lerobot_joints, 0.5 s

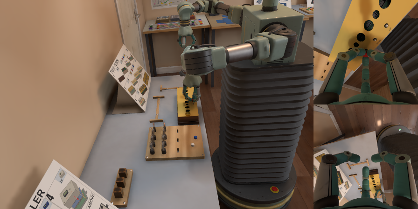R joints 98 67 -88 122 -123 118 61, 395 -331 200, 0 0 -100, -71 71 0, 30, tips 0 -23 132, 20 11 133, -20 11 133. L joints 95 29 -110 124 -122 87 -46, 385 102 83, 0 0 -100, -43 -90 0, 8, tips 0 12 146, 11 -3 146, -10 -6 145. Torso joints 360. Base. Camera 441 1134 732, 11 -83 -54, -99 -6 -11
{"right_j1.pos": 97.6, "right_j2.pos": 66.9, "right_j3.pos": -88.4, "right_j4.pos": 122.3, "right_j5.pos": -122.8, "right_j6.pos": 117.5, "right_j7.pos": 61.2, "right_grip.pos": 21, "right_thumb_x.pos": 0.0, "right_thumb_y.pos": -23.0, "right_thumb_z.pos": 132.1, "right_index_x.pos": 19.9, "right_index_y.pos": 11.4, "right_index_z.pos": 132.8, "right_middle_x.pos": -20.0, "right_middle_y.pos": 11.5, "right_middle_z.pos": 132.8, "left_j1.pos": 95.2, "left_j2.pos": 29.2, "left_j3.pos": -109.7, "left_j4.pos": 123.8, "left_j5.pos": -121.6, "left_j6.pos": 86.9, "left_j7.pos": -45.9, "left_grip.pos": 5, "left_thumb_x.pos": 0.0, "left_thumb_y.pos": 11.6, "left_thumb_z.pos": 145.6, "left_index_x.pos": 11.4, "left_index_y.pos": -2.9, "left_index_z.pos": 145.7, "left_middle_x.pos": -10.1, "left_middle_y.pos": -6.3, "left_middle_z.pos": 145.4, "t1.pos": 360.2, "forward.pos": 0.0, "left.pos": 0.0, "turn_left.pos": 0.0}

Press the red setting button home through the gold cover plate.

{"right_j1.pos": 97.6, "right_j2.pos": 66.9, "right_j3.pos": -88.4, "right_j4.pos": 122.3, "right_j5.pos": -122.8, "right_j6.pos": 117.5, "right_j7.pos": 61.2, "right_grip.pos": 21, "right_thumb_x.pos": 0.0, "right_thumb_y.pos": -23.1, "right_thumb_z.pos": 132.2, "right_index_x.pos": 19.6, "right_index_y.pos": 11.4, "right_index_z.pos": 132.7, "right_middle_x.pos": -19.3, "right_middle_y.pos": 11.8, "right_middle_z.pos": 132.7, "left_j1.pos": 93.6, "left_j2.pos": 29.0, "left_j3.pos": -110.7, "left_j4.pos": 123.3, "left_j5.pos": -123.3, "left_j6.pos": 86.0, "left_j7.pos": -45.2, "left_grip.pos": 0, "left_thumb_x.pos": 1.0, "left_thumb_y.pos": -2.5, "left_thumb_z.pos": 138.2, "left_index_x.pos": -8.6, "left_index_y.pos": 4.0, "left_index_z.pos": 133.6, "left_middle_x.pos": 8.9, "left_middle_y.pos": 6.7, "left_middle_z.pos": 132.4, "t1.pos": 360.2, "forward.pos": 0.0, "left.pos": 0.0, "turn_left.pos": 0.0}
